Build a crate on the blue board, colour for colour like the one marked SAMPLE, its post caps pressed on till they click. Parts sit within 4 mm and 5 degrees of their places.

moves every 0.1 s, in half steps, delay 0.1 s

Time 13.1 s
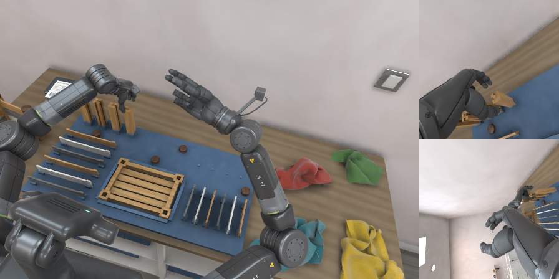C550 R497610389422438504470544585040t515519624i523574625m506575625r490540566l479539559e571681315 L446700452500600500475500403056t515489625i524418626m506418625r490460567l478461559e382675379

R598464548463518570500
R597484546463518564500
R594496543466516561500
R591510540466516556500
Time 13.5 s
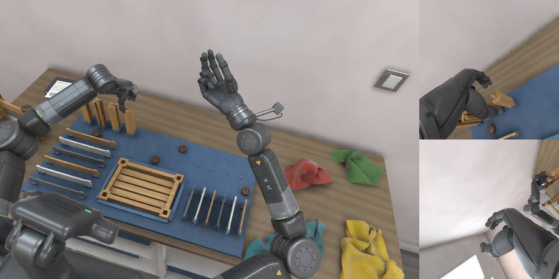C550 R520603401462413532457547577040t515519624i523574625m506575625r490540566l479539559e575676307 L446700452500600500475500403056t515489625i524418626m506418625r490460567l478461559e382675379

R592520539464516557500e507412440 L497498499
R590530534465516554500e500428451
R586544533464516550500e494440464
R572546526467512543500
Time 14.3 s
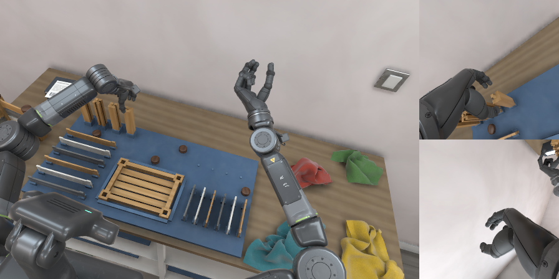C550 R553617414524431568441545567040t515519624i523574625m506575625r490540566l479539559e576652291 L446700452500600500475500403056t515489625i524418626m506418625r490460567l478461559e382675379

hold
hold
hold
R494494496 L497496497
hold
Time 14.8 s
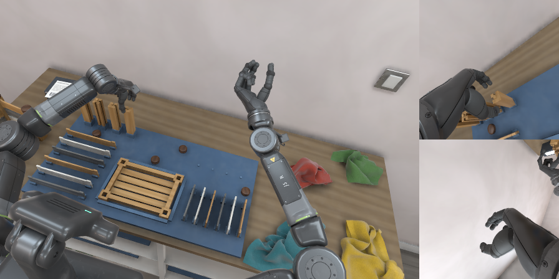C550 R552617414524431568441545567040t515519624i523574625m506575625r490540566l479539559e575651291 L446700452500600500475500403056t515489625i524418626m506418625r490460567l478461559e382675379

L497496497
hold
hold
L497512499500502500500t500495500i500504500m500505500
L498526501t500490500i500510500m500510500
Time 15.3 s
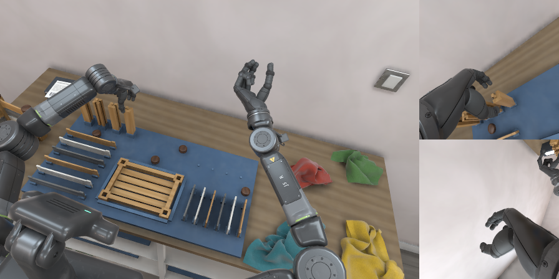C550 R552617414524431568441545567040t515519624i523574625m506575625r490540566l479539559e575651291 L446700452500600500475500403056t515489625i524418626m506418625r490460567l478461559e382675379

L498540501t500488500i500512500m500512500
L500542500t500489500i500512500m500512500
L499538498t500490500i500513500m500512500
L497526499t500490500i500509500m500508500e498508501
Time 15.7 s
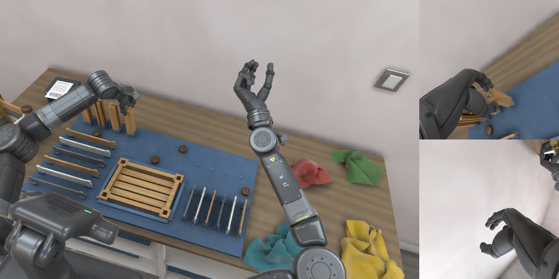C550 R552617414524431568441545566040t515519624i523574625m506575625r490540566l479539559e575651291 L446708452500600500474500403032t515477625i524430626m506430625r490460567l478461559e381680379

L497514497t500499500i500504500m500501500
Lt500495499i499502499m500501499r500500499
Lt501491497i499504498m500504498r500500497l501500498
Lt501487496i499505498m500506497
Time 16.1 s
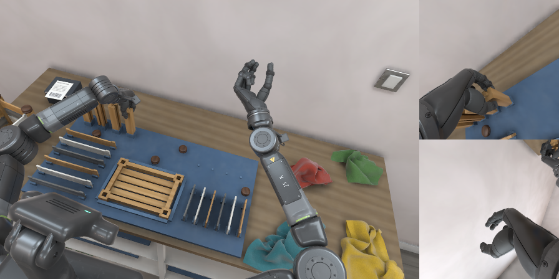C550 R552617414524431568441545567040t515519624i523574625m506575625r490540566l479539559e575651291 L446711452500600500474500403025t515475625i524435626m506435626r490460566l478461559e380681379

Lr500500497l501500497
Lt501487497i499507498m499507498r500500497
R499500498499500503500t500503500i500497500m500497500 Lr500500497l501500498
R511514502492502512500t500505500i500495500m500495500 L497494499r500500497l500500498
R528534506481506522500i500495500m500495500 L497490499
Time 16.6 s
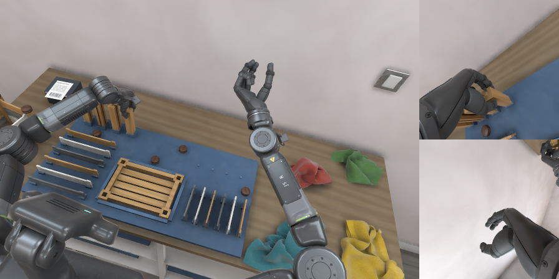C550 R552617414525432569440545566039t515520624i523574625m506574625r490540566l479539559e575651291 L446712452500600500474500403024t515474624i524435625m506436625r490460562l479461556e380681379

R544558509471510535500t500504500i500495500m500495500 L499474498r500500497l500500498
R554578507462512547500t500503500i500495500m500495500 L500456496
R551588499457514551500t500503500e477452485 L506440487r500499498l500499498
R542590492457514549500t500501500i500499500m501500500e472450489 L511432474
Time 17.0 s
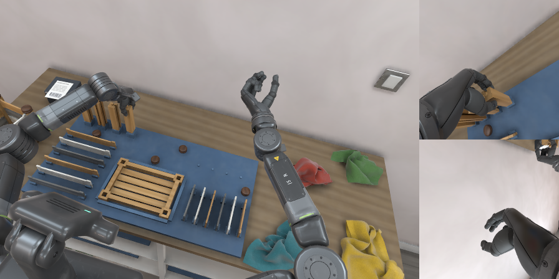C550 R562631417543455578433542561027t515525624i523567625m506567625r490540566l479539559e573644288 L446707452500600500474500403024t515474624i524436625m506436626r490460559l479460553e380679379

R528578489464510540500t500508499i500496499m500496499r500500499e472454494 L517450461501500502500
R516560485471508531500t499500500i501500500m500499500r500500501e484474498 L519478454r500499499l500499499
R509552486473506525500t500504499i500497499m500497499r501500500e496494500 L520494452
R508552486475506525500t500498500i500502500m500502500r500500501e501502502 L520496452
